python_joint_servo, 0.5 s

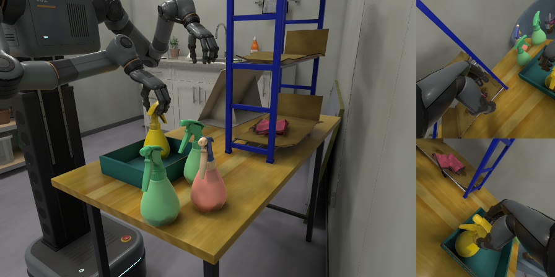R joints 42 24 -76 116 10 -89 81, 431 91 178, -1 2 -100, 98 20 -1, 40, tips 17 18 124, 26 75 124, 6 75 124, -15 75 121. L joints -3 47 9 140 49 -86 17, 472 300 325, 5 -2 -100, -96 26 -6, 52, tips 17 -13 123, 27 -81 124, 6 -81 124, -16 -81 121. Torso joints 723. Base. Camera 1118 -610 413, -53 78 -34, 83 56 -1
right.servo_j([0.735, 0.427, -1.326, 2.031, 0.174, -1.554, 1.408])
right.gripper.move(0.040)
right.move_thumb(0.017, 0.018, 0.124)
right.move_index(0.026, 0.075, 0.124)
right.move_middle(0.006, 0.075, 0.124)
right.move_ring(-0.015, 0.075, 0.121)
left.servo_j([-0.053, 0.815, 0.162, 2.440, 0.852, -1.503, 0.290])
left.gripper.move(0.052)
left.move_thumb(0.017, -0.013, 0.123)
left.move_index(0.027, -0.081, 0.124)
left.move_middle(0.006, -0.081, 0.124)
left.move_ring(-0.016, -0.081, 0.121)
torso.move(0.723)
base.move(0.000, 0.000, 0.000)

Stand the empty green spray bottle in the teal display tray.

right.servo_j([0.776, 0.411, -1.239, 2.110, 0.246, -1.671, 1.367])
right.gripper.move(0.039)
right.move_thumb(0.017, 0.019, 0.124)
left.move_index(0.026, -0.080, 0.124)
left.move_ring(-0.015, -0.081, 0.121)
